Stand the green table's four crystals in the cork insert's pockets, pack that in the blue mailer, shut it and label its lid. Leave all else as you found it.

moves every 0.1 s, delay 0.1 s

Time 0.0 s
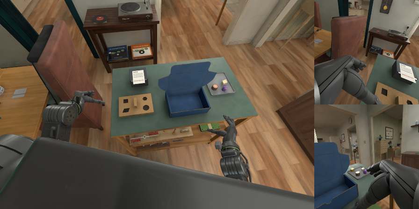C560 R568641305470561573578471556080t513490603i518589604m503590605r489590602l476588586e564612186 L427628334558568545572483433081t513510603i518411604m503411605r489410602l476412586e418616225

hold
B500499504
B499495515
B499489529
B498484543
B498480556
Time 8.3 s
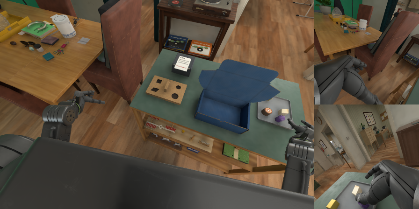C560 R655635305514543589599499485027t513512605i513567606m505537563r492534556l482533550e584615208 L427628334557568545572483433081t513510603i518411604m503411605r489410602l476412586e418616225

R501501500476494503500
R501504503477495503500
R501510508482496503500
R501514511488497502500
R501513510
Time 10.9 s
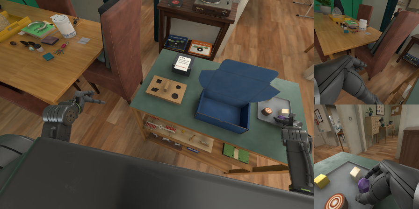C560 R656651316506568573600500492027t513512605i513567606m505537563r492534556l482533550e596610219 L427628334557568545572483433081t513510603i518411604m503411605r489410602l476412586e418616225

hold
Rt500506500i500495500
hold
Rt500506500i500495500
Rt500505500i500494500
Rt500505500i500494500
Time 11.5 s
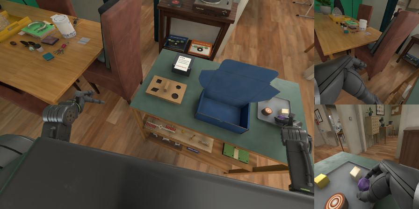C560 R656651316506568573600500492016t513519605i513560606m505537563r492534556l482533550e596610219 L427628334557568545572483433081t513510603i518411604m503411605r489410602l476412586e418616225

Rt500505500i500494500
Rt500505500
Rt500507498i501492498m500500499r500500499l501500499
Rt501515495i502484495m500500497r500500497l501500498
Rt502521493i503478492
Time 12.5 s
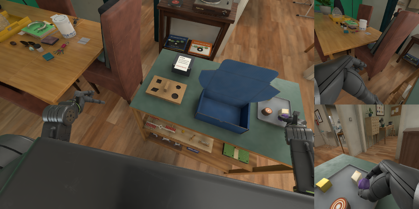C560 R654642315506567574600500492011t513523604i513556605m505537557r492533551l482533547e597609216 L427628334557568545572483433081t513510603i518411604m503411605r489410602l476412586e417616225

R445463492512497499500m500500498r500500498l501501498e474510469
R434473491514496499500m500500498r500500498e462516469
R429480491516496500500e453519471
R427484494514494501500m500500498r500501498l500500498
R426487498512493502500
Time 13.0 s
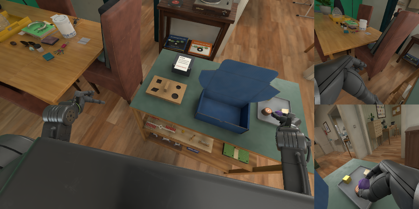C560 R630631313502554584600501497011t512523604i513556605m505537554r492534549l483534544e584614205 L427628334557568545572483433081t513510603i518411604m503411605r489410602l476412586e418616225

R426490504508490503500
R427492510504488504500e476507494
R428494517500486505500e490505502
R429496522496485506500t503521493m500501499r500501499l500501500e500505512
R429498526493485506500e499508522
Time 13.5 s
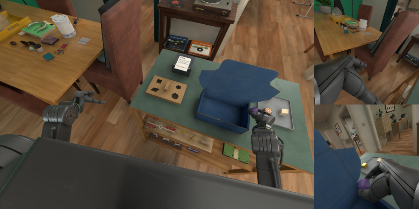C560 R598627318484550585599507514011t512523604i513556605m505538553r492535548l482534543e574618203 L427628334557568545572483433081t513510603i518411604m503411605r489410602l476412586e418616225

R430499528492487504500e493511531
R429499529491491502500e481515538
R428499529491495499500e468517543
R428498530491499496500e463515548
R428498530492503494500e456512550
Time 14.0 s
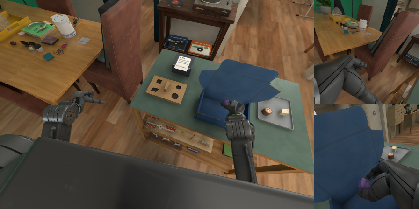C560 R572628328477559577597510522011t512523604i513556605m505538552r492535547l482535543e565624218 L427628334557568545573483433081t513510603i518411604m503411605r489410602l476412586e418616225

R430499533493505492500e452508552
R433501537494505492500e450503554
R437504543495503493500e461498557
R443508549496501495500e481492562
R451512553498499497500e497487566
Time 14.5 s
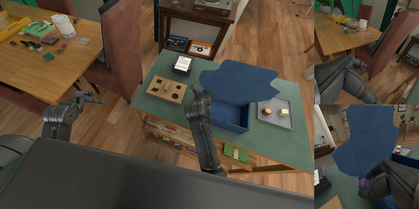C560 R546630344488568573599502515011t512523604i513556605m505538552r492535547l482535543e549625240 L427629334557568545573483433081t513510603i518411604m503411605r489410602l476412586e418616225

R459515556499498498500e505482566
R467520554500497500500e508479561
R473524548500497500500e508478555
R481528535500497501500t504521493r499501500e508480542
R491531520e507487526
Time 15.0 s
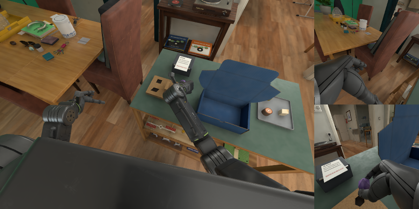C560 R531638365488568572598499518011t513523604i513556605m505538552r492535547l482535543e551617263 L427629333557568545572483433081t513510603i518411604m503411605r489410602l476412586e418616224

R498527508e505493512
R502518502
R502509499
hold
hold
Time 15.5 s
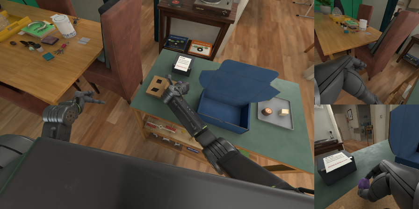C560 R530645367486568572598500519012t513523604i513556605m505538552r491536547l482535543e552616266 L427629333558568545572483433081t513510603i518411604m503411605r489410602l476412586e418616224

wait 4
R502499499
hold
hold
hold
R501499498500499500500
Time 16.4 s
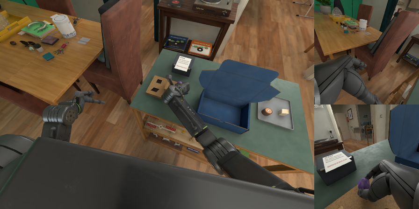C560 R531646367486568572598500519012t513523604i513556605m505538552r491536547l482535543e552616266 L427629333558568545572483433081t513510603i518411604m503411605r489410602l476412586e418616224

R501501498500494500500
R501503498499489499500
R501505498499489499500
R501506498
R501506499
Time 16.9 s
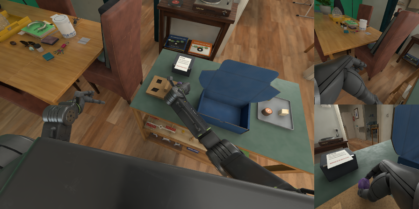C560 R531647367479569569596500529012t514523604i513556605m505538552r491536547l482535543e556616265 L427629333558568545572483433081t513510603i518411604m503411605r489410602l476412586e418616224

R500506499
R500506499
R500506499
R501506499
R501505499
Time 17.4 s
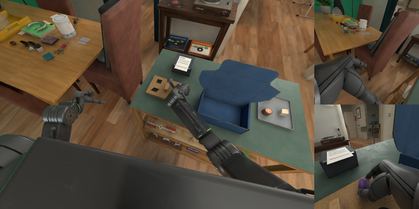C560 R531650367479569569595499530012t514523604i513556605m505538552r491536547l482535543e555617264 L427629333558568545572483433081t513510603i518411604m503411605r489410602l476412586e418616224

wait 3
R501500499
hold
hold
Rt501511497i501489497
Rt499500500i500499500
Rt500499500i500501500
Rt500499500i500502500
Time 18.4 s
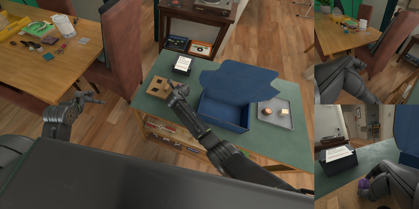C560 R531651367479569569595500530015t514520605i513558605m505538552r491536547l482535543e555617264 L427629333558568545572483433081t513510603i518411604m503411605r489410602l476412586e418616224

Rt500498500i500502500
Rt500498500i500503500
Rt499491500i500509500m500499504r500500501l500500501
Rt499484499i500517499m500498506r501497503l500498504
Rt498482499i500519499m500499507r500498505
Rt498485498i500511499m500500505r500499503l500499502
Rt498490499i500501500m500500504r500500502l500500501
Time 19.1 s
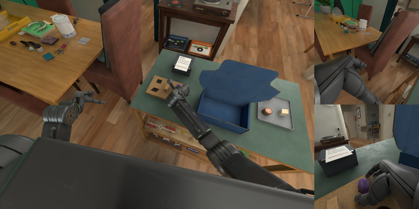C560 R531651367479569569595500530039t514505604i513576605m505536559r492534551l482533547e555617264 L427629333558568545572483433081t513510603i518411604m503411605r489410602l476412586e418616224

Ri499496501m500500503r500500502l501500501
Rt498499500
Rt499501500r500500502l500500501
Rt499502501i500497500r500500502l500500502
Rt501513502i501489500m500500499r500500501l500500501
Rt501521501i501481499m500500497r500500498l501501499
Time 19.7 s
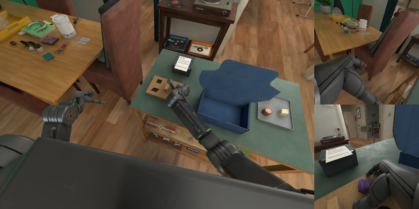C560 R531651367479569569595500530040t513500604i513570605m505536562r492534555l482533549e555617264 L427629333558568545572483433081t513510603i518411604m503411605r489410602l476412586e418616224

Rt501526499i502479497
R501493499t499499499i500509500m500500501r500500501l500500501
R500480499t498489500i499516501m500500502r500500502l500499502
R502465493t499485500i499518501e510501498
R504454482500499500500t500494500i500506500m500500501r500500501e517503492
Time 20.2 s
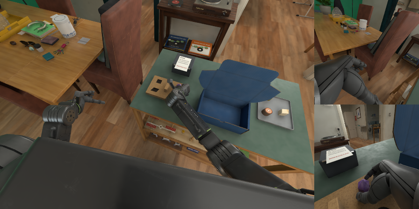C560 R531648367479569569595500530032t513509605i513570606m505536562r492534555l482533549e556617264 L427629333558568545572483433081t513510603i518411604m503411605r489410602l476412586e418616224

R509452467500498500500i500501500
R513458452500497501500
R522468444500496501500e527514453
R533477442500494503500e524515440
R545485446499492504500e529511436
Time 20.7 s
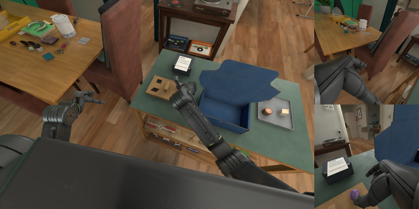C560 R537631350474569568594501534036t513505605i513573606m505536562r492534555l482533550e566621251 L427629333558568545572483433081t513510603i518411604m503411605r489410602l476412586e418616224

R556490452498490505500e543501439
R563494459498489506500e558488445
R567496465498488506500e567476449
R568497469498489506500e570466452
R569498471498490505500e568458454
